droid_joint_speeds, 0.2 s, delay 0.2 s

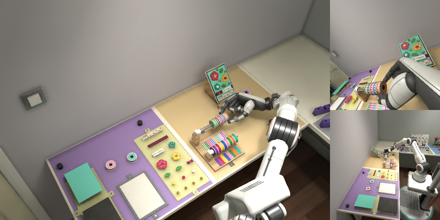R joints 51 46 78 26 115 -91, 572 -239 902, -11 91 -39, 99 12 0, 24, tips 21 35 176, 21 97 178, 9 64 89, -14 61 80, -31 60 72. Torso joints 384. Base. Camera -205 461 2147, 58 -27 -77, -43 -90 0

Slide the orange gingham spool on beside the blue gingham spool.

[-0.02, -0.04, 0.08, 0.03, -0.04, 0.00, 0.79, -0.001, -0.008, 0.001, -0.001, 0.009, 0.001, 0.000, 0.000, 0.000, 0.000, 0.000, 0.000, 0.000, 0.000, 0.000, 0.000, 0.000, 0.000, 0.00]
